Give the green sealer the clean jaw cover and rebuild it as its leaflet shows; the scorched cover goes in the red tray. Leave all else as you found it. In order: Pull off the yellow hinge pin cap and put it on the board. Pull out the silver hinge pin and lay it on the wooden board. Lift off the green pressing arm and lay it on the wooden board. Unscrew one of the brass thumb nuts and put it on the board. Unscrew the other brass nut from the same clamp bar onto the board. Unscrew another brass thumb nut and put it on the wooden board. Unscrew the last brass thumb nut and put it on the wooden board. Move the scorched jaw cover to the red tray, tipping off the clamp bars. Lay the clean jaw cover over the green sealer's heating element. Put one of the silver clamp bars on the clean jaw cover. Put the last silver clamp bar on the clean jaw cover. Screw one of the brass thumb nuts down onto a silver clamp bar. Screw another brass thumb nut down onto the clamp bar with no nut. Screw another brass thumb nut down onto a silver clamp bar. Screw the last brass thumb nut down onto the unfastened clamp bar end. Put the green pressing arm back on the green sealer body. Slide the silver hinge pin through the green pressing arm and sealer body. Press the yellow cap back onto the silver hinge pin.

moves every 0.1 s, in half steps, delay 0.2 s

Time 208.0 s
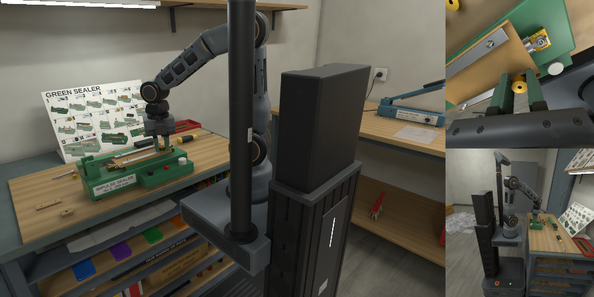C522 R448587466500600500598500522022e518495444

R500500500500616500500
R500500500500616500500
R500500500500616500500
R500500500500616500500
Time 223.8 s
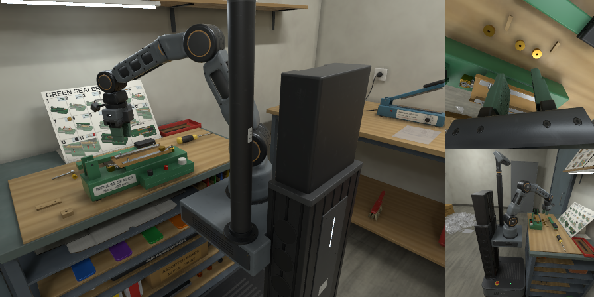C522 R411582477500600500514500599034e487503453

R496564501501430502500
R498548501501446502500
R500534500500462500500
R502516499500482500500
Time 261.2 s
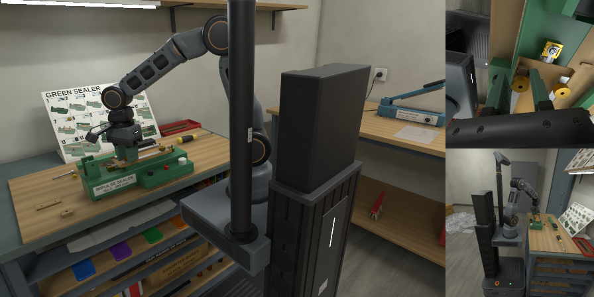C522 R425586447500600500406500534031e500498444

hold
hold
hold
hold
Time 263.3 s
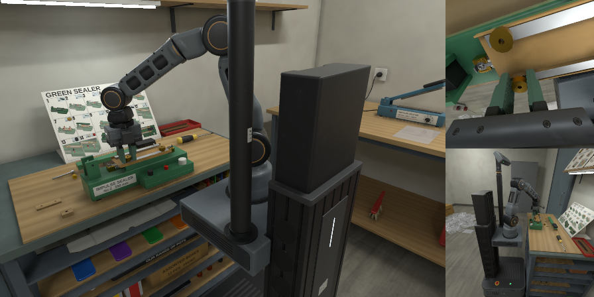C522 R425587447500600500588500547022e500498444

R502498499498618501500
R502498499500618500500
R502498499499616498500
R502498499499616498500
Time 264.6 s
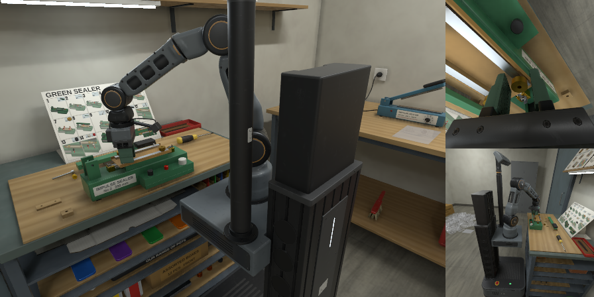C522 R425586447500600500518500402032e500497444

R500500500500400500500
R500500500500384500500
R500500500500384500500
R500500500500384500500
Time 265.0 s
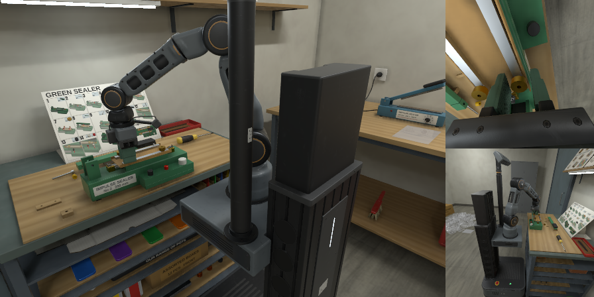C522 R425586447500600500553500415032e500497444

R500500500500384500500
R501500502500384500500
R501500502500384500500
R500500500500384500500
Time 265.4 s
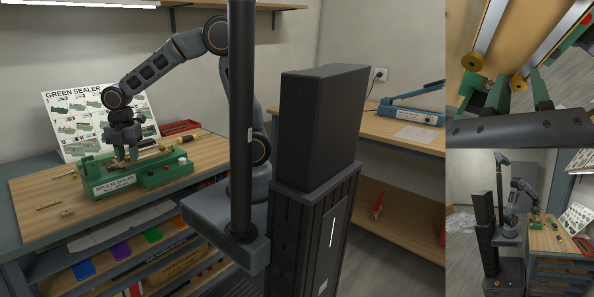C522 R425586447500600500600500499032e500498444

R500500500500384500500
R500500500500384500500
R500500500501384502500
R500500500501382502500
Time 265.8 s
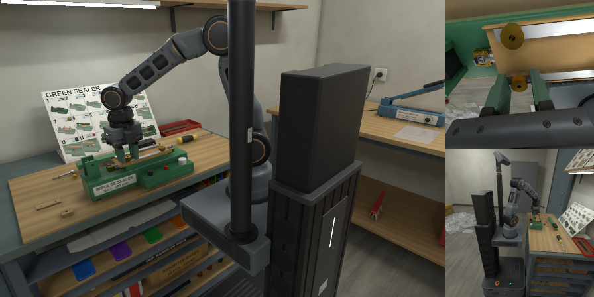C522 R425586447500600500563500578032e500498444

R500500500500382500500
R500500500500384500500
R500500500500384500500
R500498500500384500500
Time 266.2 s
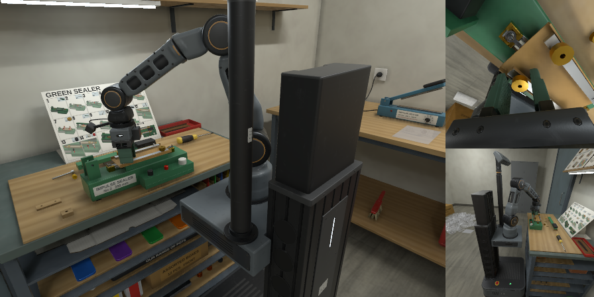C522 R425587447500600500478500598032e500498444

R500500500500392500482
R500500500501434502500
R500500500501478502500
hold
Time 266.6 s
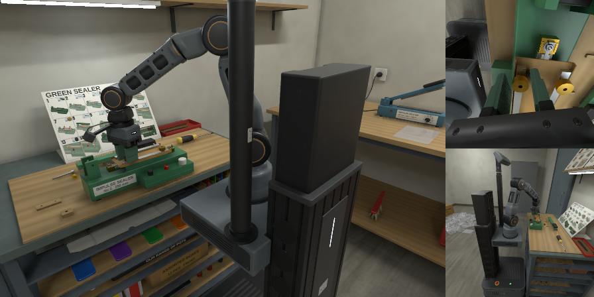C522 R425587447500600500414500551032e500498444

hold
hold
R502500499499508498500
R502500499499550498500
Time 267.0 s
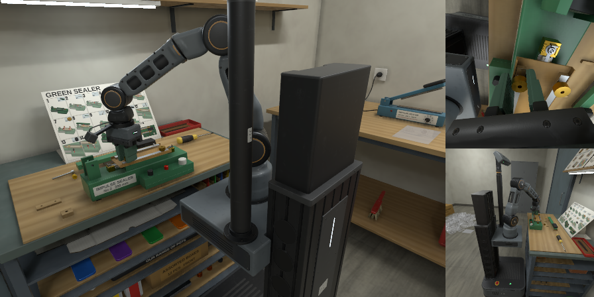C522 R425586447499600500412499547022e500498444

R502500499499594498500
R502500499499614498500
R502500499499618498500
R502500499499618498500
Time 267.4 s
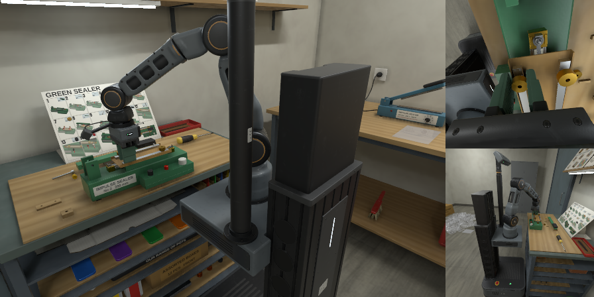C522 R425586447500600500444500583022e500498444

R502500499499616498500
R502500499498616501500
R502500499498618501500
R502500499498618499500
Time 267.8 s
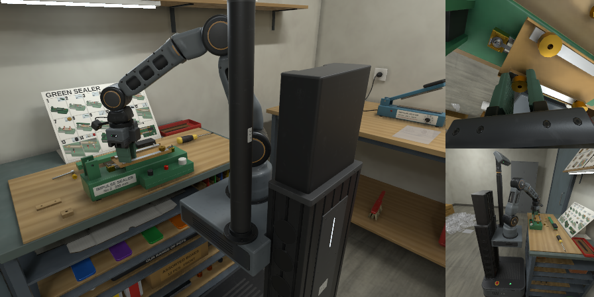C522 R425586447500600501529499596022e500498444

R502500499499618498500
R502500499499618498500
R502500499500616500500
R502500499500616500500
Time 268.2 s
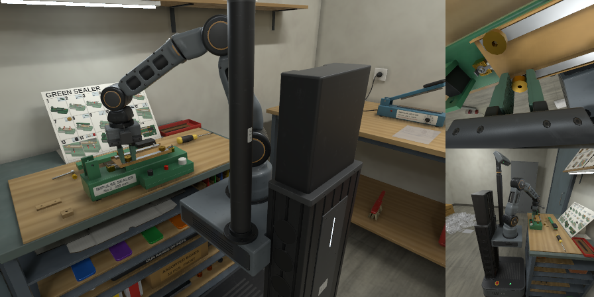C522 R425587447500600500593500536022e500498444

R502500499498618501500
R502500499498618501500
R502500499499616498500
R502500499499616498500
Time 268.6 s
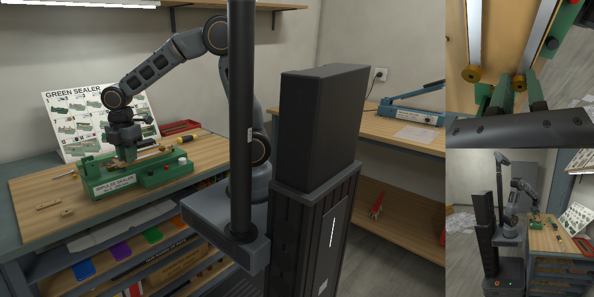C522 R425587447500600500586500449022e500498444

R502500499499610498515
R502498499500568500509
R502498499500522500500
hold
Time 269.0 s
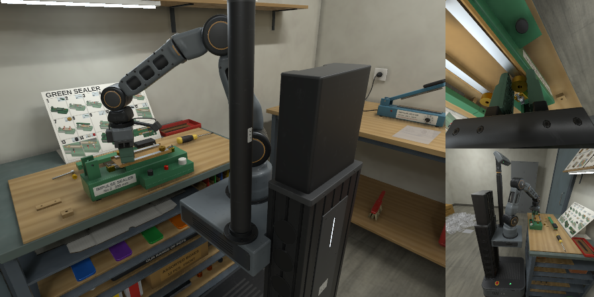C522 R425587447500600500522500402022e500498444

hold
R500500500
R498500501500492500500
R500500500500450500500
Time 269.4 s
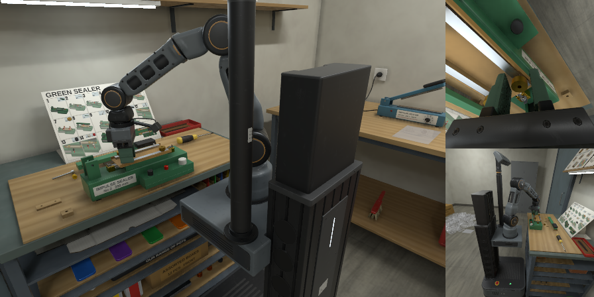C522 R425586447500600500518500402031e500497444

R500500500500406500500
R500500500500386500500
R500500500500384500500
R500500500500384500500
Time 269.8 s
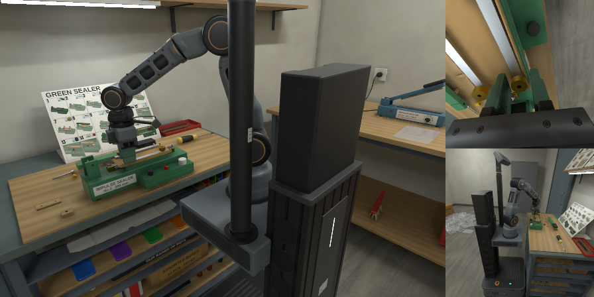C522 R425586447500600500562500421031e500498444

R500500500500384500500
R500500500500384500500
R501500502500382500500
R501500502500382500500
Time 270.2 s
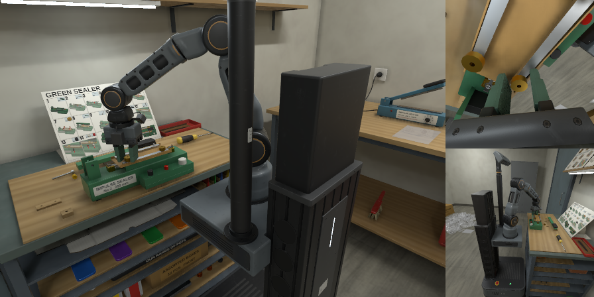C522 R425586447500600500600500499031e500498444

R500500500500384500500
R500500500500384500500
R500500500500384500500
R500500500500384500500
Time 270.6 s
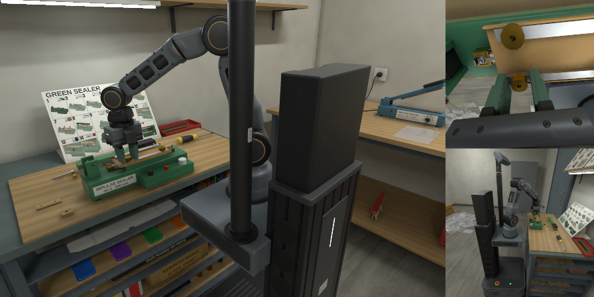C522 R425586447500600500563500578031e500498444

R500500500500384500500
R500500500501384502500
R500500500501384502500
R500498500500384500500
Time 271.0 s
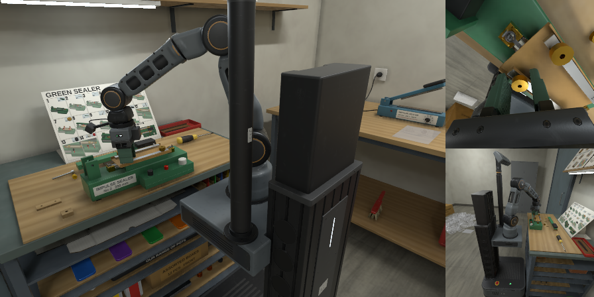C522 R425587447500600500478500598031e500498444

R500500500500382500500
R500500500500382500500
R500500500500384500500
R500500500500384500500
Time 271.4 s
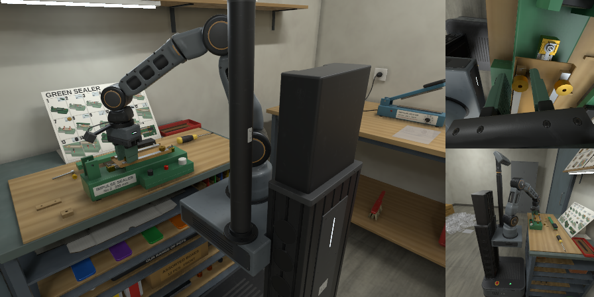C522 R425586447500600500415500553031e500498444

R501500502501384502500
R501500502501384502500
R500500500500384500500
R500500500500384500500
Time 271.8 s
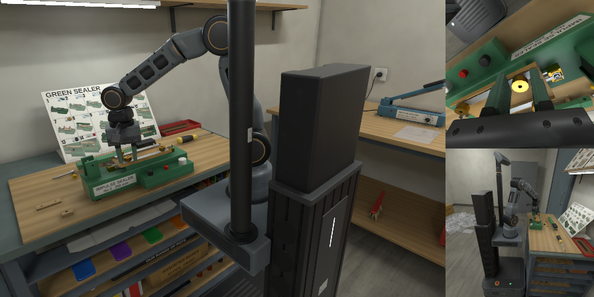C522 R425586447500600500410500457031e500498444

R500500500501392502482
R500500500501434502500
R500500500500478500500
hold
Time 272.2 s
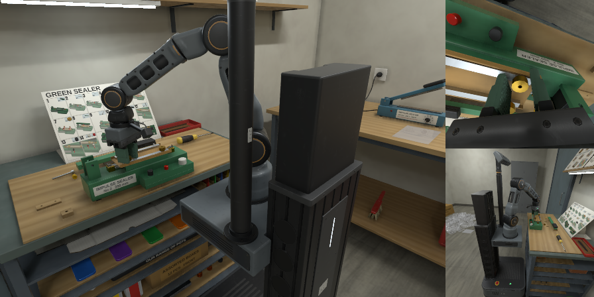C522 R425587447500600500464500407031e500498444

R500498500500500500500
hold
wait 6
R500498500500550500500
R500498500500600500500
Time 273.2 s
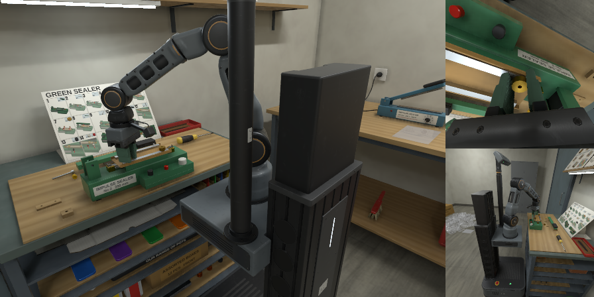C522 R425587447500600500474500403021e500498444

R500496500500614500500
R500496500499616498500
R500496500499616498500
R502496499500616500500
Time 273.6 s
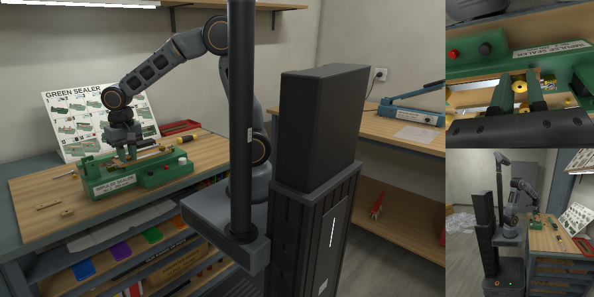C522 R425587447500600500417500444021e500498444

R502496499500618500500
R502496499500618500500
R502496501500616500500
R502496501499616498500
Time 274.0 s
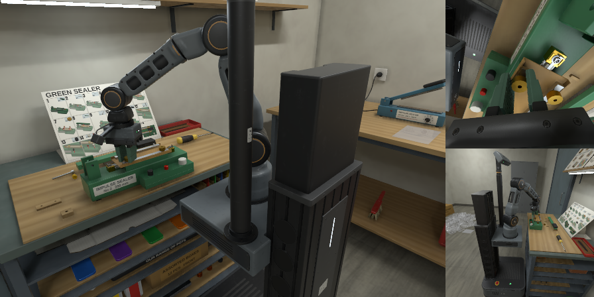C522 R425587447500600500405500530021e500498444

R502496499499616498500
R502496499500616500500
R502498499500616500490
R502496499500618500500
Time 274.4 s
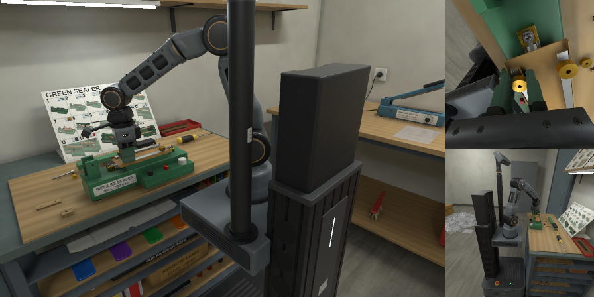C522 R425587447500600500464500593021e500498444

R502496499500618500500
R502496499500616500500
R502496499500616500500
R502496499498616501500
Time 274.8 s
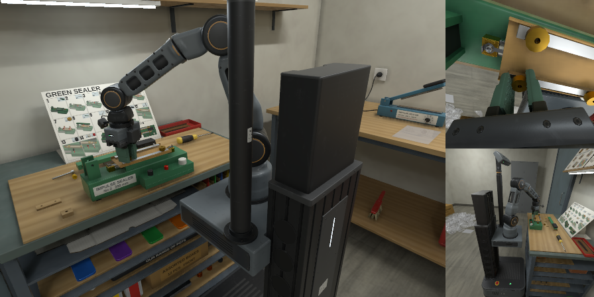C522 R425587447500600500551500586021e500498444

R502496499498616501500
R502496499499616498500
R502496499499616498500
R502496499500618500500
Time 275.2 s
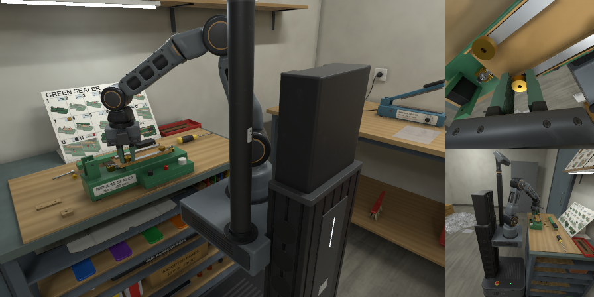C522 R425587447500600500599500515021e500498444

R502496499498618501500
R502496499498618501500
R502496499499618498500
R502500499500474500500
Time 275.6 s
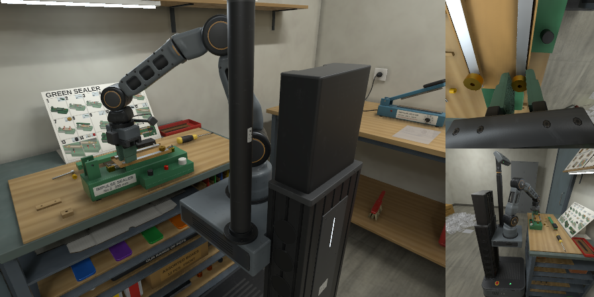C522 R425587447500600500580500441021e500498444

R500500500501424502490
hold
hold
hold
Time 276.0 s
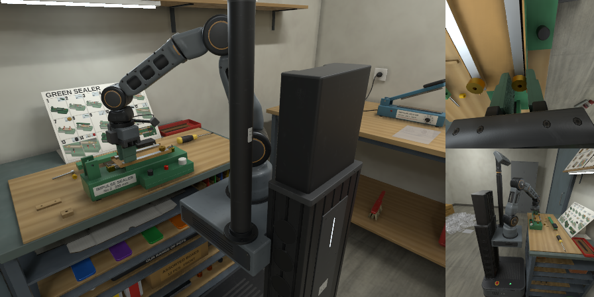C522 R425586447499600500573501432021e500497444

R502500499499548498500
R502500499499588498514
R502500499500566500509
R500498500
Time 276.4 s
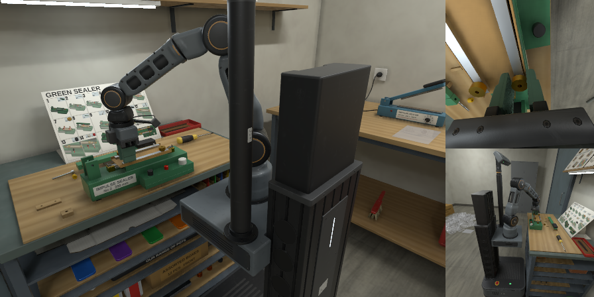C522 R425586447500600500555500416026e500498444

R500488500
R500472500500494500500
R499450504500464500500
R498432509500432500500
